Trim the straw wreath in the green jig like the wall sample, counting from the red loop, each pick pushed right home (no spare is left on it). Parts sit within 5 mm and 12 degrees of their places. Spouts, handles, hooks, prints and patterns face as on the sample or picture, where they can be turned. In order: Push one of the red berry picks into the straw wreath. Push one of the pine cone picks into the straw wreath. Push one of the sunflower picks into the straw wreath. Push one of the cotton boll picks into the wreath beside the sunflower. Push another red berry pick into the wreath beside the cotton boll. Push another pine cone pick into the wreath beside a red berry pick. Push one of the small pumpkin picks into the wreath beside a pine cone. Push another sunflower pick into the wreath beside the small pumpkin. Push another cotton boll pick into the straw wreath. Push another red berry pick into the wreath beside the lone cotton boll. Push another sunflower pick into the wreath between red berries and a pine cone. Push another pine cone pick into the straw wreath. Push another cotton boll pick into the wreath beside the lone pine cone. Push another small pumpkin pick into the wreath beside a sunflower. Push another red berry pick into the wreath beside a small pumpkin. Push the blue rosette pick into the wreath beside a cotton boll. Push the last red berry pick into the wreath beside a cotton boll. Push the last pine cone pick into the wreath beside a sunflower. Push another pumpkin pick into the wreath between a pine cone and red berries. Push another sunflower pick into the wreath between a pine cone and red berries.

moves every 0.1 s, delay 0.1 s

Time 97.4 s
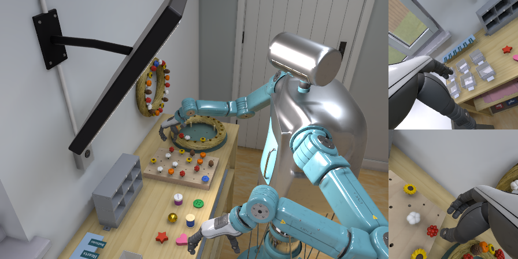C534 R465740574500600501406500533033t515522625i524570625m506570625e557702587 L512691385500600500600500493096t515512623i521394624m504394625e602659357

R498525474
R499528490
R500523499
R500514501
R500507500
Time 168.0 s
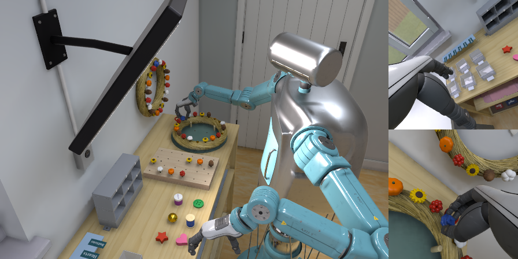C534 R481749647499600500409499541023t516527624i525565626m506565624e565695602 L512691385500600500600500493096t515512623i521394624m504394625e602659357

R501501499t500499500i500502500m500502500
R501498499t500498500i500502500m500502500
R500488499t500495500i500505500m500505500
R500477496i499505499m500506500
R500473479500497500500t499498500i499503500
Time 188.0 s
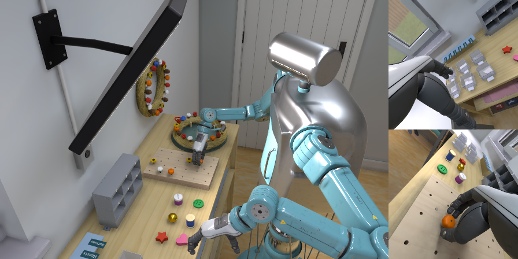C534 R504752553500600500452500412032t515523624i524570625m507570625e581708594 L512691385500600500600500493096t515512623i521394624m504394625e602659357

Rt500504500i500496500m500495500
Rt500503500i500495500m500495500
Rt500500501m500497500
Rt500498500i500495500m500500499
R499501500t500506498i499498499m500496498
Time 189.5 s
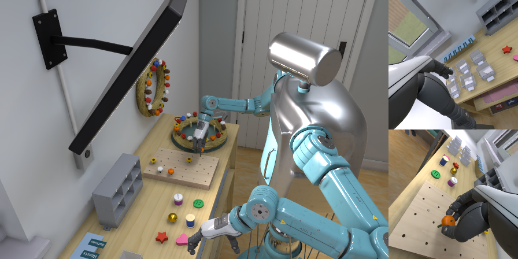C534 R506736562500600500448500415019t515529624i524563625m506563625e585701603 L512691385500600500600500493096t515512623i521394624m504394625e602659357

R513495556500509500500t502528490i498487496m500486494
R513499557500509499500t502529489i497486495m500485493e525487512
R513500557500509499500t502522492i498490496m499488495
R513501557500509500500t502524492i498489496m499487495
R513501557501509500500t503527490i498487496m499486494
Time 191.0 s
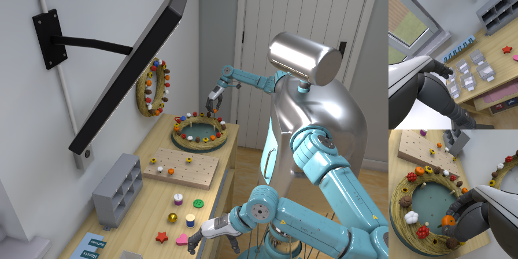C534 R526735646499600500417499444019t515529624i523563625m506563625e596684616 L512691385500600500600500493096t515512623i521394624m504394625e602659357

R502505508t503529488i498486495m500485493
Rt502522492i499490497m500488495
hold
hold
R499504500
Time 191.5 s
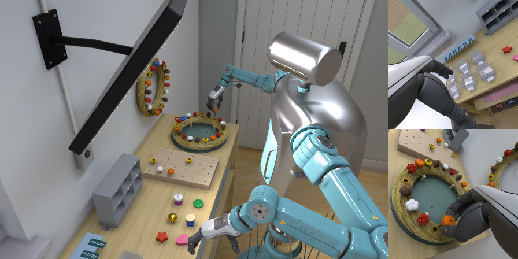C534 R527736649500600500417500445019t515529624i524563625m506563625e595684616 L512691385500600500600500493096t515512623i521394624m504394625e602659357

R499508501
R499511501
R500512501
R501514500
R502515500
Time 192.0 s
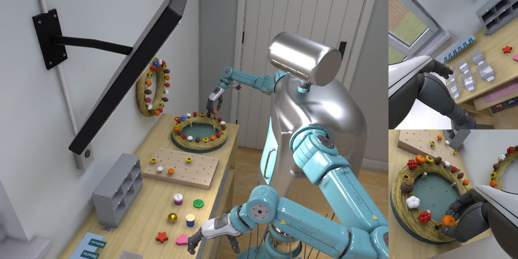C534 R527741649500600500417500445019t515529624i524563625m506563625e593685615 L512691385500600500600500493096t515512623i521394624m504394625e602659357

R502516499
R503520499t502525491i498488496m500487494
R503522499t503529489i498486495m500486494
R501516500t504531487i497485494m499485493
R500509500t502514494i498490496m499493497
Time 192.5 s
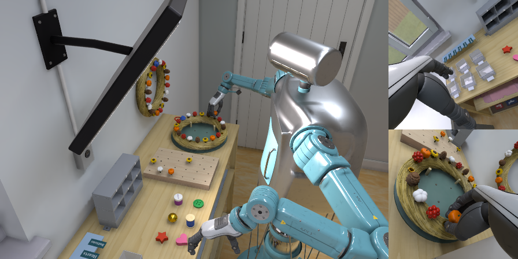C534 R527748649500600500417500445000t516544619i523555623m506554621e591687614 L512691385500600500600500493096t515512623i521394624m504394625e602659357

R501509499t501511496i498490497m500493498
R501513500t501512496
R501514500t500513495m500495499
R501511499t499516493i498489495m499495499
Rt501519491i498490496m499494498
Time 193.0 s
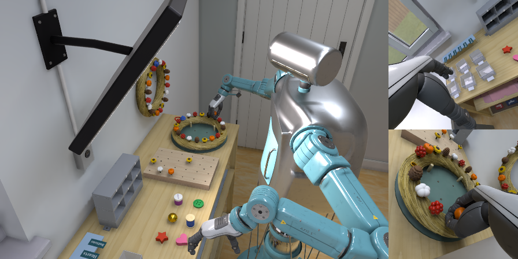C534 R528751649499600500417500445000t518545619i523552622m506548620e590688613 L512691385500600500600500493096t515512623i521394624m504394625e602659357

hold
Rm500495498
Rt502519491i498489496
R501507500t501510496i499494498m500497499
R500502500t500500499i500500499m500500499
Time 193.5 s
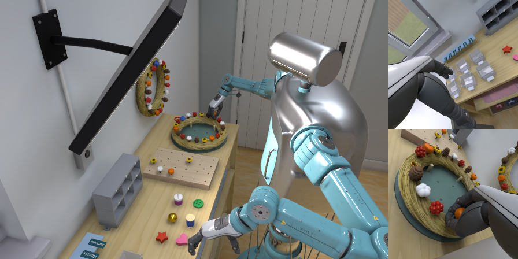C534 R527751649499600500417500445000t517546620i523553623m505546620e590688614 L512691385500600500600500493096t515512623i521394624m504394625e602659357

R499499500t500499500i500501500m500501500
R499498499t500498500i500502500m500502500
R499497499t500498500i500502500m500503500
R499497499t499497500i500502500m500503500
R499496499t498487503i501510502m500516503
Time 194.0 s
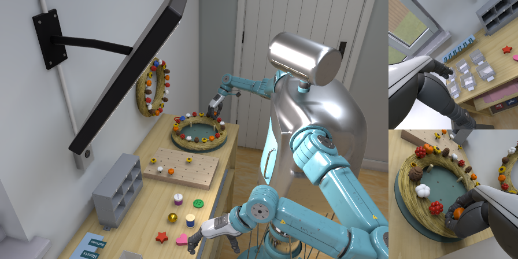C534 R527750649500600500417500445000t518543620i523556623m505549620e590688614 L512691385500600500600500493096t515512623i521394624m504394625e602659357

R499495499t498482504i501511502m500520504
R499494499t498486503m501522504
R499492498i500505501m502509503
R499490498t500497501m502501501
R499489499
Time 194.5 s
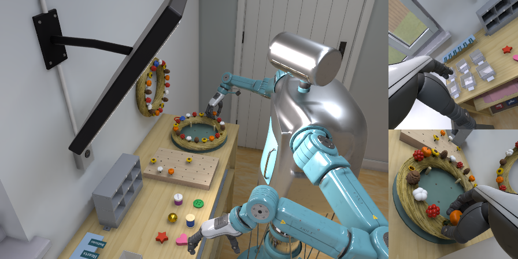C534 R527747648500600500417500445028t515526624i524567625m506572625e592687614 L512691385500600500600500493096t515512623i521394624m504394625e602659357

R500490499i500501500m500498500
R500491500
R500494500
hold
hold
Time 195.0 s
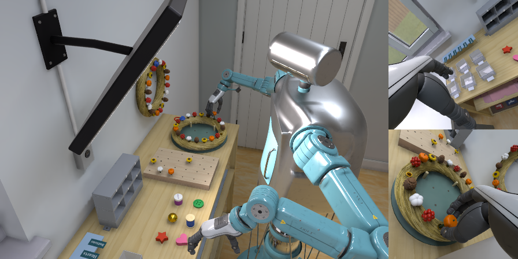C534 R526743648500600500417500445029t515525624i524569625m506569625e593686615 L512691385500600500600500493096t515512623i521394624m504394625e602659357

hold
R499499500t500505500i500495500m500495500
R499498501
R499498501t500505500i500495500m500494500
Rt500499500i500495500m500500499
Ri500495500
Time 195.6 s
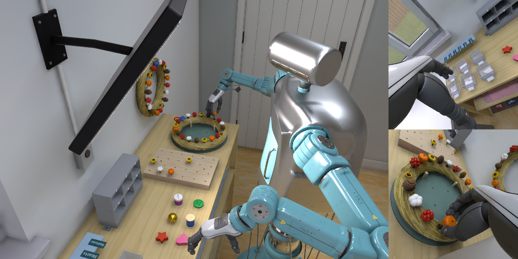C534 R526742648500600500417500445023t515527625i524564625m506567626e593686615 L512691385500600500600500493096t515512623i521394624m504394625e602659357

R500500500t500507498i499498499m500495498
R501504500t502522494i498493497m500489497
R502509500t502523493i498492497m500489497
R502512500t502524492i499490497m499488496
R503516499t503527490i498489496m499486495
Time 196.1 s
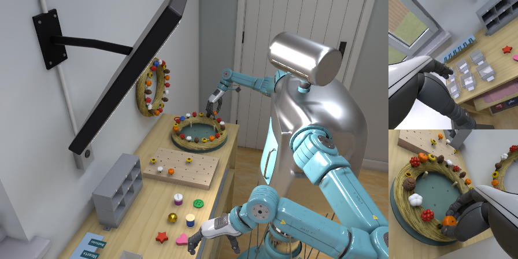C534 R526743649499600500417500445020t515529624i523562625m507565625e593686615 L512691385500600500600500493096t515512623i521394624m504394625e602659357

R503519499t503530489i498487495m499485494
R503522500t503532487i497485495m499483493
R502524500t504533486i498484494
R503526499
R503526498
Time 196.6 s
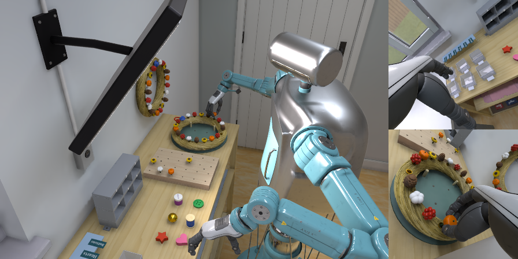C534 R526746649499600501417499445018t516530624i524562625m505565625e591687614 L512691385500600500600500493096t515512623i521394624m504394625e602659357

R503525498
R503522499
hold
hold
hold
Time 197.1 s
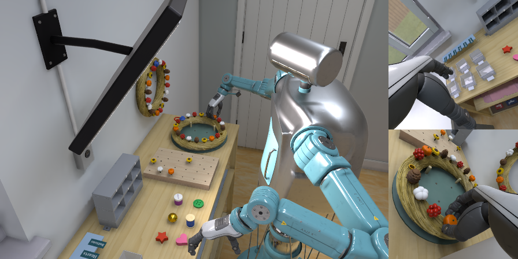C534 R527749649499600500417499445018t516530624i525562625m505565625e590688613 L512691385500600500600500493096t515512623i521394624m504394625e602659357

R501508500t501517495i498492498m500491497
R500502500t500499500i500499500m500499500
R500501500i500501500m500501500
R500501500t500499500i500502500m500502500
R501500500t500499500i500502500m500502500
R500497500t500498500i500502500m500503500
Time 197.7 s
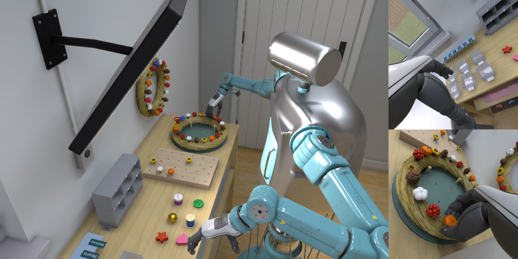C534 R526749649500600500417500445023t516527624i525564625m505567625e591688614 L512691385500600500600500493096t515512623i521394624m504394625e602659357

R499487497t499495500i500506500m500506500
R497478491t499496500i499505500m501505500
R491476475i499504500m501502500
R484481459500502500500m501499500
R481489449499504500500e519509493
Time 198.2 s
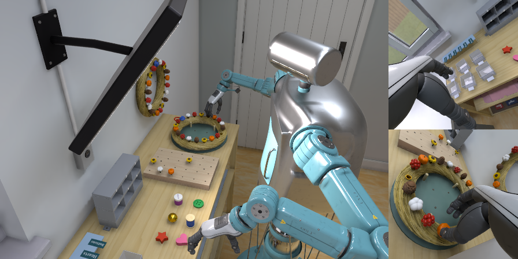C534 R524740642500600501417501445033t516523624i524570625m506572625e597688613 L512691385500600500600500493096t515512623i521394624m504394625e602659357

R479494446499505501500
R479499444499505501500
R479500445500506501500
R479500445499506500500
R479500445499505500500
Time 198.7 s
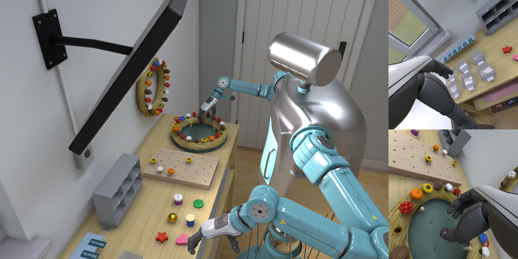C534 R513738614500600501412501453033t516523624i524571625m506571625e601694609 L512691385500600500600500493096t515512623i521394624m504394625e602659357

R479500445499505500500
R479500445499506501500e485518484
R479500445499506501500e481521481
R479500445500506500500e477521478
R479502445500506500500
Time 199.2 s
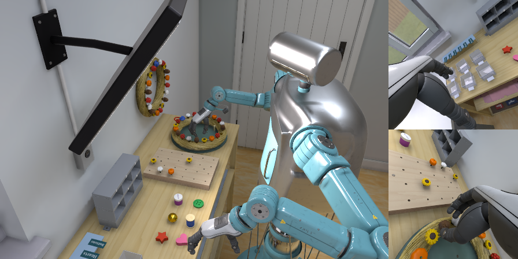C534 R502738585500600500407500462033t516523624i524571625m506571625e592703601 L512691385500600500600500493096t515512623i521394624m504394625e602659357

R479505446500505500500
R481513450499504501500
R483520457499503501500
R489526471
R495528485
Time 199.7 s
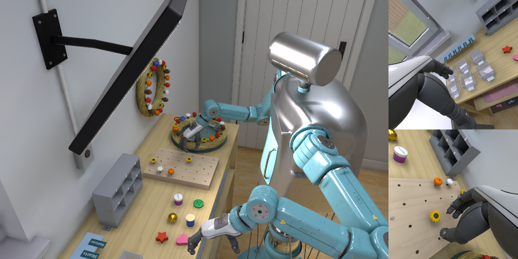C534 R492744559500600500405500470033t516523624i524571625m506571625e582712586 L512691385500600500600500493096t515512623i521394624m504394625e602659357

R498523495500500500500
R500515498
R500507500
hold
hold
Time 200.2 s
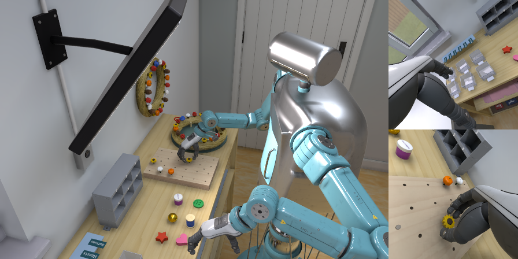C534 R491753557500600500405500470033t516523624i524571625m506571625e582714584 L512691385500600500600500493096t515512623i521394624m504394625e602659357

hold
Rt500504500i500496500m500496500
hold
Rt500504500i500495500m500496500
Rt499504500i500495500m500496500
Rt499499500i500495500m500496500
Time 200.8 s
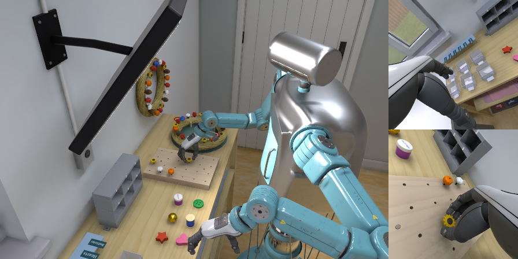C534 R491753557500600500405500470025t515526624i524566625m506566625e582714584 L512691385500600500600500493096t515512623i521394624m504394625e602659357

Rt499500500i499499500m501500500
Rt501513497i498495498m500495498
Rt503527491i498489496m499490495
Rt504535486i498484494m499485493
hold
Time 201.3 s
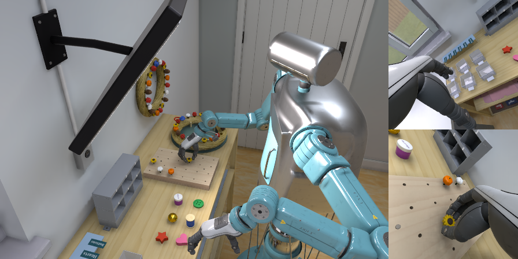C534 R491753557500600500405500470020t515529624i524565625m506565625e582714584 L512691385500600500600500493096t515512623i521394624m504394625e602659357

Ri497483494m500484493
hold
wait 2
R500501500
hold
R500500500
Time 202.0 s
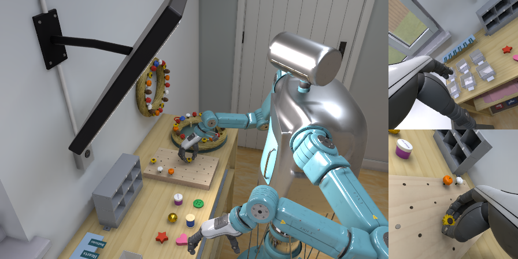C534 R491753557500600500405500470020t515529624i524565625m507565625e582714584 L512691385500600500600500493096t515512623i521394624m504394625e602659357

hold
R500493500
R500483500
R501470502500501500500
R503459504500503500500
R509457511500505500500
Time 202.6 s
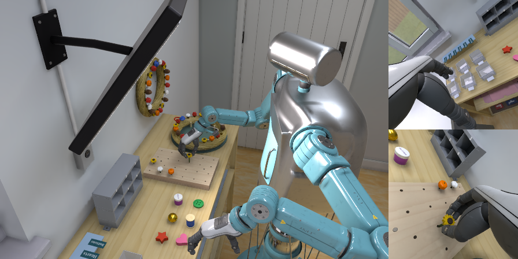C534 R492742558500600500404500472020t515529624i524565625m507565625e581712587 L512691385500600500600500493096t515512623i521394624m504394625e602659357

R518464522500508500500e510494513
R526476532500510499500e523495515
R531488538500510499500e534494515
R532497541500510500500
R533500542500511500500
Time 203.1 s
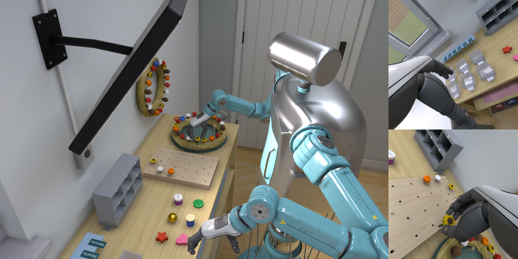C534 R505730574500600500401499488020t515529624i524565625m507565625e594709594 L512691385500600500600500493096t515512623i521394624m504394625e602659357

R533500542500511500500
R533500541500511500500
R533500541501511499500
R533501541501511499500
R531502540500510499500
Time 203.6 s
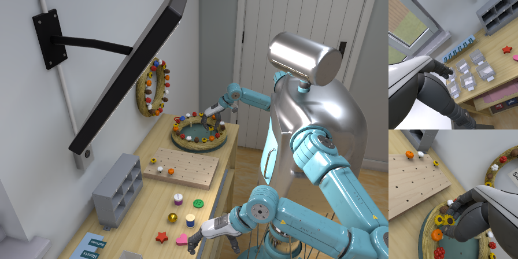C534 R522730596500600500400500508020t515529624i524565625m507565625e615703595 L512691385500600500600500493096t515512623i521394624m504394625e602659357

R529505537500509500500
R524509531501506500500
R518514523501504499500
R511515514
R505512506
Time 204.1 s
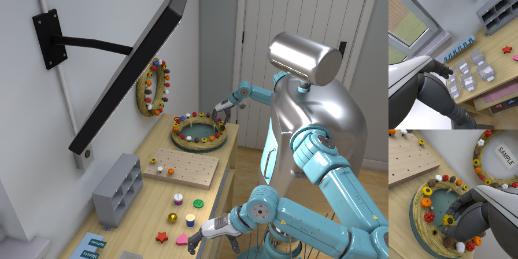C534 R533735610500600500402500518020t515529624i524565625m507565625e626701591 L512691385500600500600500493096t515512623i521394624m504394625e602659357

R502508502
hold
hold
hold
R499503500
R499506500
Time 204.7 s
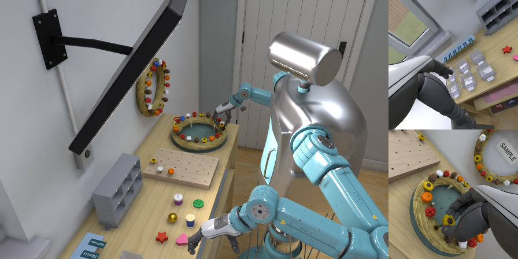C534 R534738611500600500402500518020t515529624i524565625m507565625e626701591 L512691385500600500600500493096t515512623i521394624m504394625e602659357

R499510500
R500512499
R501514499
R502515500e501506491
R503515500e501505492
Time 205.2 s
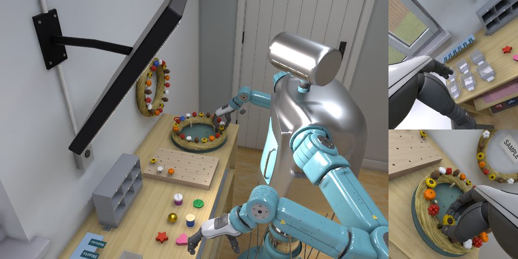C534 R534743610500600500402500518020t515529624i524565625m507565624e626703588 L512691385500600500600500493096t515512623i521394624m504394625e602659357

R503519500
R503522500499500499500
R503522500
R503522500
R503523500
